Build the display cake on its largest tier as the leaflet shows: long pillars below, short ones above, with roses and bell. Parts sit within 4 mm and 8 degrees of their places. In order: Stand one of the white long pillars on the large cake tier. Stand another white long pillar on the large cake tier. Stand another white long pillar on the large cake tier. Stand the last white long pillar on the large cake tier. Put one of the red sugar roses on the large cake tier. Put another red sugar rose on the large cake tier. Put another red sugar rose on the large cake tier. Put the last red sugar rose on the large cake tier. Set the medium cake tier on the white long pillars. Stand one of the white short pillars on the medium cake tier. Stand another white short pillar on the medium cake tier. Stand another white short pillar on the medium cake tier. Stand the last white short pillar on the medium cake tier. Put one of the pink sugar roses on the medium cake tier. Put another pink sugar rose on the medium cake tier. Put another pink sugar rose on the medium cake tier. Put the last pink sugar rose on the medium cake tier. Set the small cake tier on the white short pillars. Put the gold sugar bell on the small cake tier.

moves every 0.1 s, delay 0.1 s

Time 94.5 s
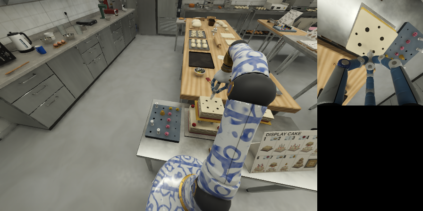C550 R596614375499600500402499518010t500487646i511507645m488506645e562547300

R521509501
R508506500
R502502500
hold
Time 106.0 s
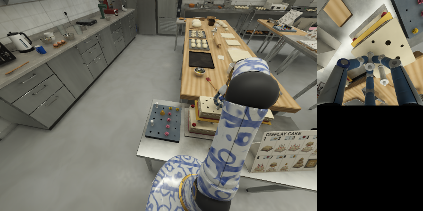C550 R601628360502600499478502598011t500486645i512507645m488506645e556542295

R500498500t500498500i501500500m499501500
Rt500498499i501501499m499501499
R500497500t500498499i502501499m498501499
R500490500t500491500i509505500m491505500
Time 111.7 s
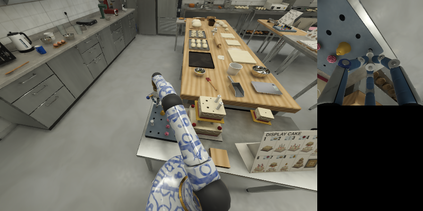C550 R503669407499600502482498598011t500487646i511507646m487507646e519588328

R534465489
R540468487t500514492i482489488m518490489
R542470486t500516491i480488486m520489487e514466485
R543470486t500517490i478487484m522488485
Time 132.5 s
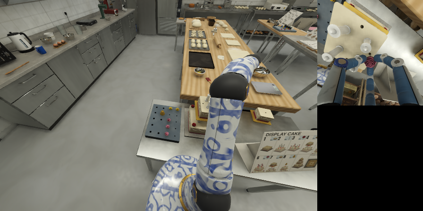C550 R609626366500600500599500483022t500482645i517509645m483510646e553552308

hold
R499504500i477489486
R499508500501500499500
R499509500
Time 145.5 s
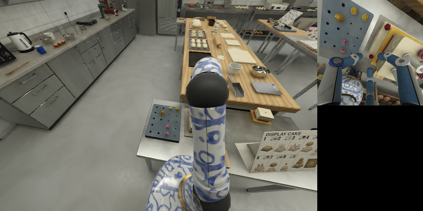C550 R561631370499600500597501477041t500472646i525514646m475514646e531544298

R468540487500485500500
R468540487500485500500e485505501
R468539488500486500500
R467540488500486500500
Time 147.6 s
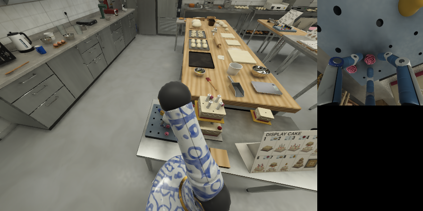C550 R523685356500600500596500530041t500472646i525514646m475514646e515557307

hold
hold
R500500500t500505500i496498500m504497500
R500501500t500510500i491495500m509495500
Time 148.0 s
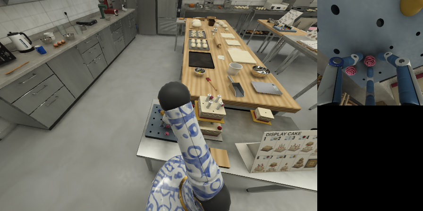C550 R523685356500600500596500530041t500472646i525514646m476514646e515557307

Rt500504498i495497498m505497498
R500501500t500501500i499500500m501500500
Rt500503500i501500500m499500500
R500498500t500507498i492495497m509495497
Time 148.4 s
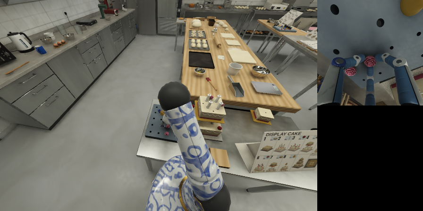C550 R523686356500600500596500530029t500478646i520512646m480511646e515558307

R500491500t500514494i482490491m518490491
R502482500t500517491i477487486m523487486
R508470499i478488487m521488487
R516460499
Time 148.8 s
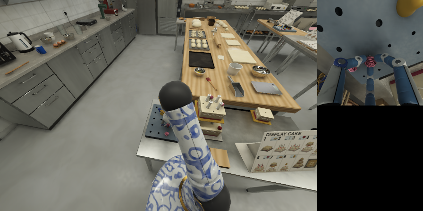C550 R524678356500600501596500530022t500482645i518509645m483510645e516553303

R525456499499499500500i479489488m520488488
R532457500
R535458500
R537457500
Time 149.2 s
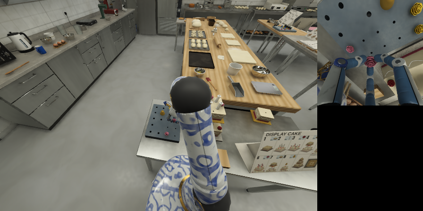C550 R534662356500600500595500530022t500482645i517509645m483510645e522546296

R537457500500499500500
R537457500
R536458500499499499500
R536459500499499499500
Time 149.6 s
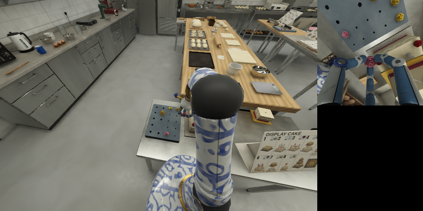C550 R550644356499600501595500531022t500482645i517509645m483510645e531539288

R536458500
R538458500
R538458500499499500500
R539461500
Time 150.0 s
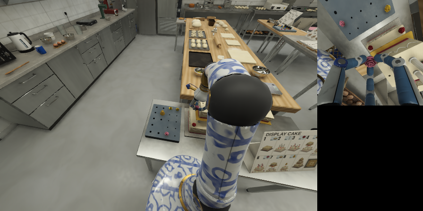C550 R565626355500600501595500532022t500482645i517509645m483510645e538536283

R541464500500499499500e507501504
R543469500500499499500
R539484500m520487488
R535501500499499500500
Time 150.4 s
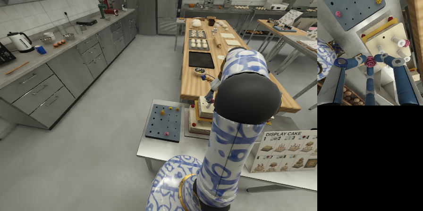C550 R585611355500600500594500534022t500482645i517509645m483510645e543536285

R525521500
R515534501
R507532500
R502523500
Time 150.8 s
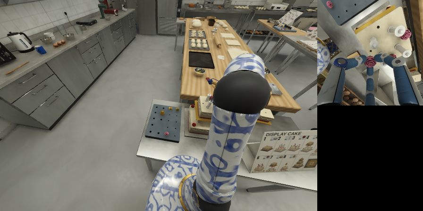C550 R592621355499600499594501535022t500482645i517509645m483509645e545539290

R500512499
hold
R500500500
hold
R500500500
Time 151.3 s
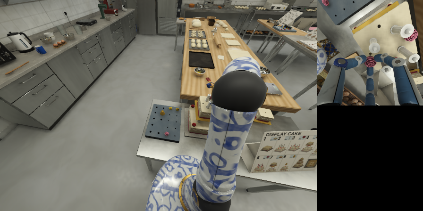C550 R592626354500600500594500535022t500482645i517509645m483509645e545540292

R499503500502500498500
R499507500503500497500
R499508500
R500509500
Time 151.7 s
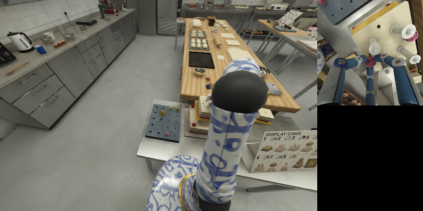C550 R592628355502600502594497535022t500482645i517509645m483509645e545539291

R500510500
R500511499i478489488m519486488
R500509500
R500507501
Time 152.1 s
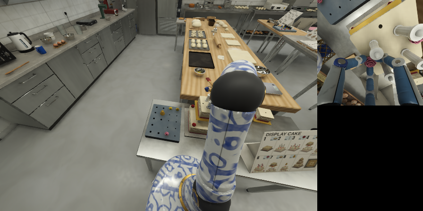C550 R592632354503600502594497535022t500482645i517509645m483509645e544540292

R500505500
hold
hold
Rt500512495i484492492m516490492
R500499500t500504499i494497498m506496498
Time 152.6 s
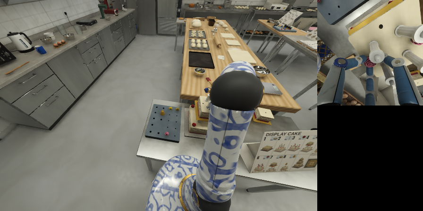C550 R592634355503600502594497535022t500482645i517509645m483509645e545540293

R500498500t500499500i501500500m499500500
Ri501501500m499500500
R500499500t500499499i501501499m499501499
R500497500t500498499i501501499m499501499
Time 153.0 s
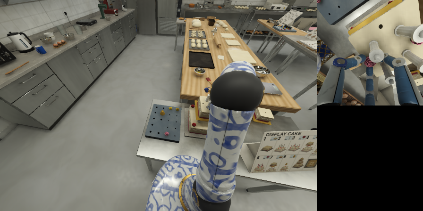C550 R592633355503600502594497535026t500479646i519510646m481510646e545540293

R500490500t500495500i504502500m496502500
R500482500t500494501i505503501m495503501
R500469500t500495501m496503501
R498459499t500497501i503502501
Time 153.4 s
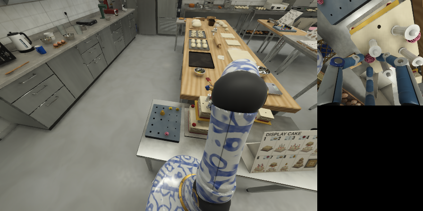C550 R592627355503600502594497535036t500474646i522513645m477512646e545539291

R492464497500499500500m499502501
R484475496500498500500
R470490494499496500500t500499500
R458505492499493500500
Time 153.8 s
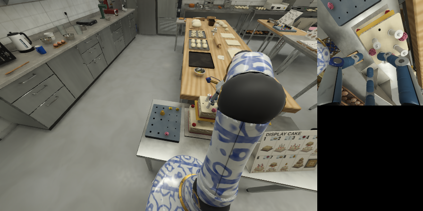C550 R587614353503600503593496537040t500472646i524514646m475514647e544536284

R455520491499492501500
R457530491499492501500
R462536493499492501500
R463540492499492501500
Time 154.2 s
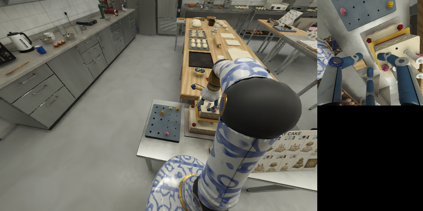C550 R566626350502600502587497549041t500471646i524514646m475514647e541533277

R464541492500493501500
R463541492500492501500e486504508
R464540493500492501500
R464539493500493500500
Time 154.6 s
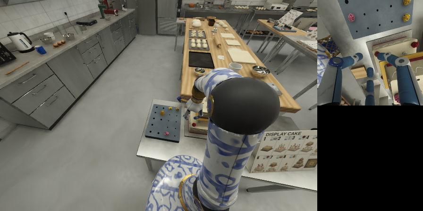C550 R551644347501600501581498558041t500471646i524514646m475514647e535535280

R464540492500493500500
R464540492500493501500
R464540493500493501500
R464540493500493501500
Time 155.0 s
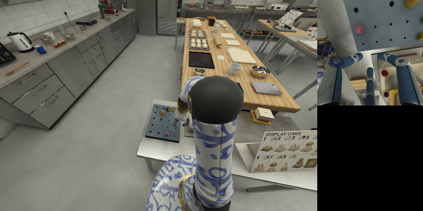C550 R537659344501600501576499566041t500471646i524514646m475514647e530538285

R465538493500494501500
R468536493500495501500
R476527495500497501500
R484517497500498501500
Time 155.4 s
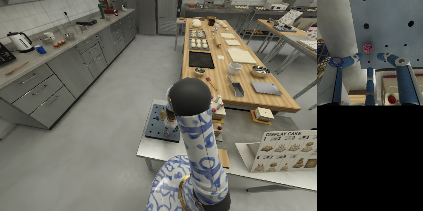C550 R522676341501600500570499571041t500471646i524514646m475514647e521545294

R492508499
hold
hold
hold
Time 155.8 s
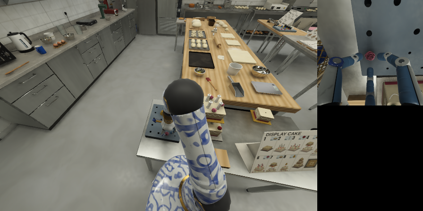C550 R519679341500600500569500572041t500471646i524514646m475514647e518547296

R500507500
R500515500
R500516500
R500512500
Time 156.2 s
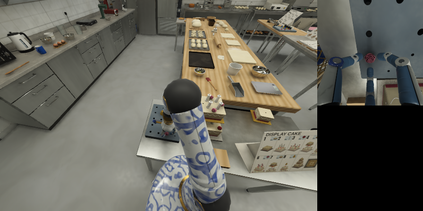C550 R519683341500600500569500572041t500471646i524514646m475514647e518549299

R501506499
R501502500
R500500500
hold
Rt500502501i498499501m503498500
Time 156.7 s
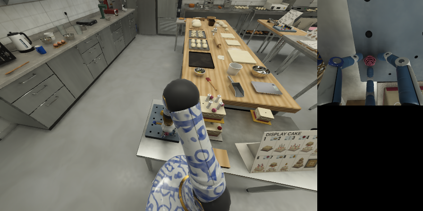C550 R520685341500600500569500572041t500471646i524514646m475514647e518551301

R500500500t500508501i494496501m508495500
R500501500t500510500i491495500m505497500
Rt500506500i495497500m505497500
R500501500t500502499i498499499m502499499
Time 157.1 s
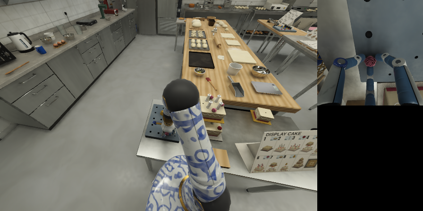C550 R519686341500600500569500572027t500479647i519511647m481511647e518551301

R500500500t500508496i490494495m511493495
R500498500t500515493i482490490m519489490
R500490500m517490491
R501481500t500513494
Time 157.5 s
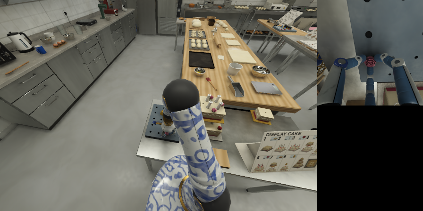C550 R519685341500600500569500572023t500481646i517509646m483510646e518551301

R509470504
R517461509t500514493i482491490m517490490
R526458513t500515493i480489489m519488489
R532458516500499500500t500517492i478488487m521487487
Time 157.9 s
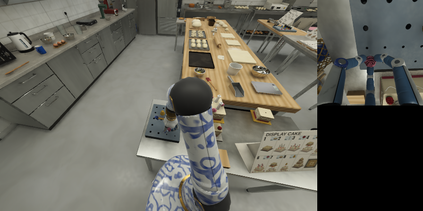C550 R524671343500600500569500572023t500481646i517510646m484510646e521545294

R535458519t500518491i477487486m522486486
R536460518
R536459519
R536459519499499499500
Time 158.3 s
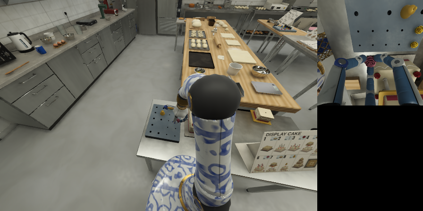C550 R539653351499600501568500573022t500481646i517509646m484510646e530539288

R536459519
R536460519
R536459519e507501504
R536460519500499500500
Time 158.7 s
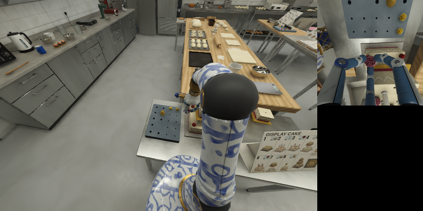C550 R555635358500600500568500574022t500481646i517509646m484510646e536538287

R536461519
R538463520
R538470520
R537480520
